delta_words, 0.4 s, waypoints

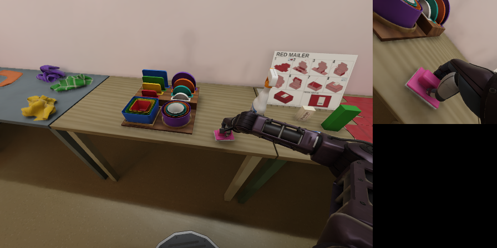R 185 490 432, 0 100 6, -7 -6 100, 20, tips 13 23 104, 18 55 105, 3 56 104, -10 56 102, -24 53 92. Base. Head -6 45. Camera 519, 0 71 71, 100 0 0

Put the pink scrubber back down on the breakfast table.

R down 1 tipaway 0 open 8t500495500i500505500m500505500r500505500l500506500 B500500500
